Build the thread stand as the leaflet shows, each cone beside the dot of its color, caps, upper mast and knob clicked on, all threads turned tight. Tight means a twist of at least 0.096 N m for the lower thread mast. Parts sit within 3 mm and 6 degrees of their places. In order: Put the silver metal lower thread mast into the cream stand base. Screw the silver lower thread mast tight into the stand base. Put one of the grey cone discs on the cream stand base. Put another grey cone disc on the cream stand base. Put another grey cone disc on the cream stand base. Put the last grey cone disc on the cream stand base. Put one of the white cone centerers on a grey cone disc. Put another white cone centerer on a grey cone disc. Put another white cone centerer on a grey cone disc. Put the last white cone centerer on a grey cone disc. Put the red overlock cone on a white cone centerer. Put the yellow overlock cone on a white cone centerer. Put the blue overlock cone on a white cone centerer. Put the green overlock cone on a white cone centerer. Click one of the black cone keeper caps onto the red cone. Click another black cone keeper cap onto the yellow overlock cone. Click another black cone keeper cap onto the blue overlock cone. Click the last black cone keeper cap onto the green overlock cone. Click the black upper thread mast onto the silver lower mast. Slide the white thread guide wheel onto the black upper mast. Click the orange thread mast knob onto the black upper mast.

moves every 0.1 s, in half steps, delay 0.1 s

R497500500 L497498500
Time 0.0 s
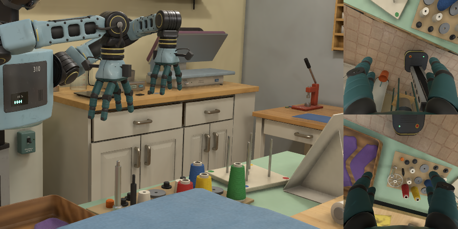C511 R463560583500600500543500590112t519434631i519566631m481566631r481434631e394518552 L496558679500600500457500410112t519566631i519434631m481434631r481566631e453516742

R497492500 L497492500
R497480500e502482501 L497478500e503480497
R497462500e502464501 L497462500e503462497
R496452499e503452500 L496452499e503450497
R496456499e503456500 L496456499e503454497
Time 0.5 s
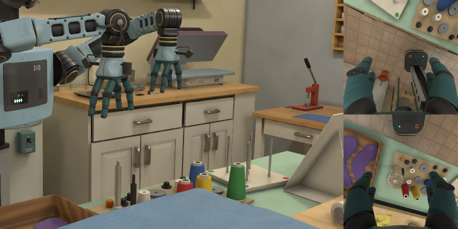C511 R463557583500600500543500590112t519434631i519566631m481566631r481434631e394516552 L496555679500600500457500410112t519566631i519434631m481434631r481566631e453514742

hold
hold
hold
hold
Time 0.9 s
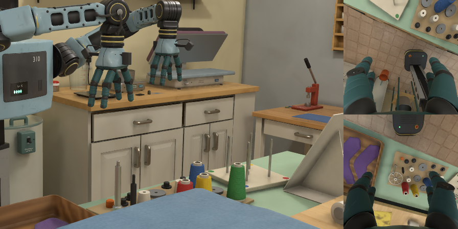C511 R463552583500600500543500590112t519434631i519566631m481566631r481434631e394510552 L496550679500600500457500410112t519566631i519434631m481434631r481566631e454508742

hold
hold
B501502500
B503506500
B506514499
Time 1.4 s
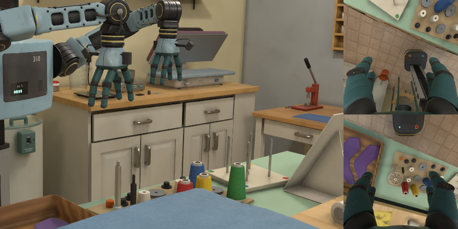C511 R463552583500600500543500590112t519434631i519566631m481566631r481434631e394510552 L496550679500600500457500410112t519566631i519434631m481434631r481566631e454508742

B510522498
B514529497
B517536497
B520543497
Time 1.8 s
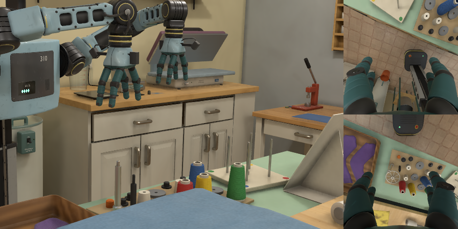C511 R469552587500600501543500590112t519434631i519566631m481566631r481434631e400510557 L503550684500600500457500410112t519566631i519434631m481434631r481566631e461508747

B522549497
B525553496
B527558496
R499498502 B529561495
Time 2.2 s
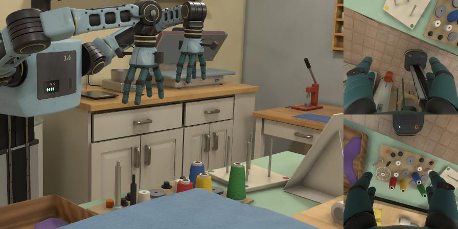C511 R485552600500600500544500590112t519434631i519566631m481566631r481434631e415510570 L519550696500600500456500410112t519566631i519434631m481434631r481566631e478508760

B530564495
B531567495
B531568495
B532568495
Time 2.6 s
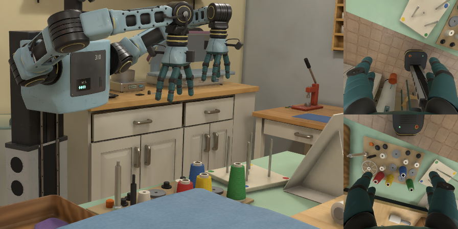C511 R506552617500600500545500589112t519434631i519566631m481566631r481434631e437510588 L542550712500600500455500411112t519566631i519434631m481434631r481566631e502508776

B532567495
B531566495
B529563495
B528560495
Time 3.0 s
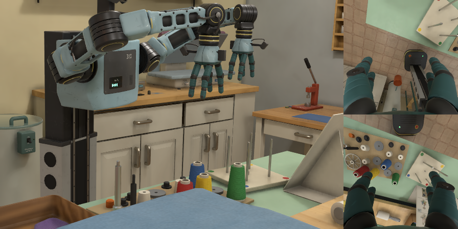C511 R527552632500600500546500589112t519434631i519566631m481566631r481434631e459510606 L564550728500600500453500411112t519566631i519434631m481434631r481566631e527508794

B526556496
B524552496
B521546497
B519540497
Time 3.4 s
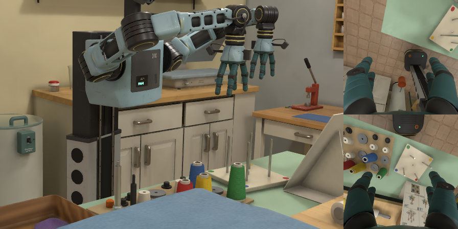C511 R549552649500600500548500588112t519434631i519566631m481566631r481434631e478510621 L588550744500600500452500412112t519566631i519434631m481434631r481566631e548508808

B515533498
B512526498
B508518499
B505510499
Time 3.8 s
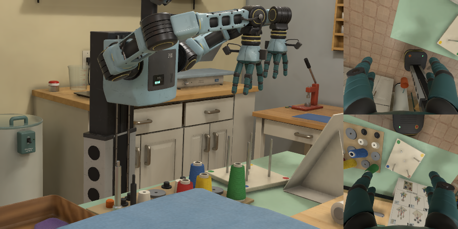C511 R561552658500600500548500588112t519434631i519566631m481566631r481434631e490510630 L601550752499600500452500413112t519566631i519434631m481434631r481566631e562508817

hold
hold
hold
hold
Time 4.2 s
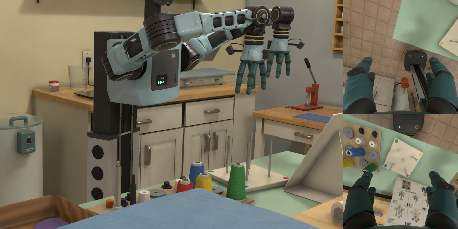C511 R563552659500600500549500587112t519434631i519566631m481566631r481434631e492510632 L603550753500600500451500413112t519566631i519434631m481434631r481566631e564508818

hold
hold
hold
hold
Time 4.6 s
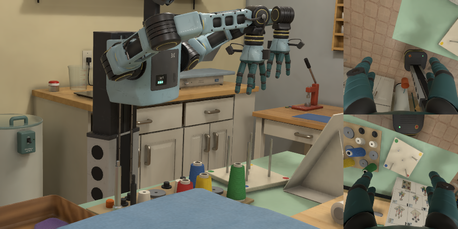C511 R563552659500600500548500587112t519434631i519566631m481566631r481434631e492510632 L603550753500600500451500413112t519566631i519434631m481434631r481566631e564508818

R477504481500498500500t500503500i500497500m500497500r500503500
R457510458500496500500t500512500i500488500m500488500r500512500
R424518426500492500500t500512500
R398524398500488500500t500511500i500489500m500489500r500511500e395528432
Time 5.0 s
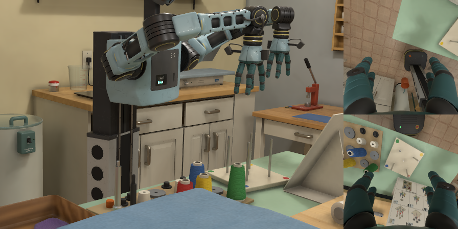C511 R561553657500600500548500588107t519439632i519562632m481562632r481438632e490511630 L603550753500600500451500413112t519566631i519434631m481434631r481566631e564508818

R378528378500486500500t500511499i500490499m500490499r500510499e372536431
R367530369500486500500t500511500i500489500m500489500r500511500e360542439
R364532367500486503500t500511500i500489500m500489500r500511500e357548453
R364532367500486503500t500512500i500488500m500488500r500512500
